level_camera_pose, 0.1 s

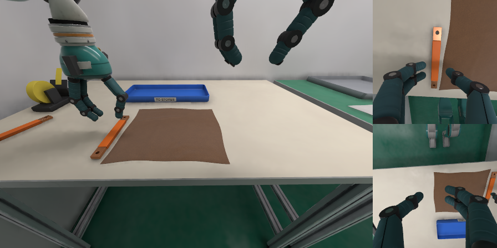R 90 13 189, 0 100 0, -100 0 0, 42, tips 0 -32 146, 12 28 147, -12 28 147. L -205 155 278, -1 100 1, 100 1 1, 39, tips 0 31 146, 12 -25 147, -12 -25 147. Base. Head 0 34. Camera 223, 0 56 83, 100 0 0
R522503297500600500400500500042t500500500i500500500m500500500 L449539320499600501600501501039t500500500i500500500m500500500 B500500500 E500500

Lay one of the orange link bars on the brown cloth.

R528512298500600501400500500034t500507499i500495499m500495499 L449540320499600501600501501029t500496499i500502499m500502499
